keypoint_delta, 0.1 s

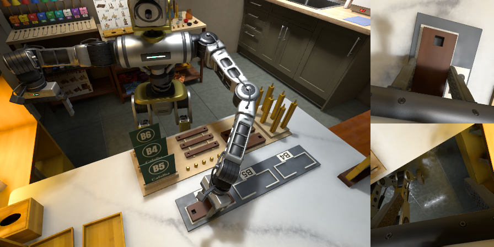R -494 479 533, 0 100 0, -99 0 -16, 110. L 66 725 287, -29 95 -13, -41 0 91, 54. Base. Camera 1512, -1 71 71, 100 1 0

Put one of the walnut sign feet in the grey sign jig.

R500500500 L500502500493500516507500484 B500500500
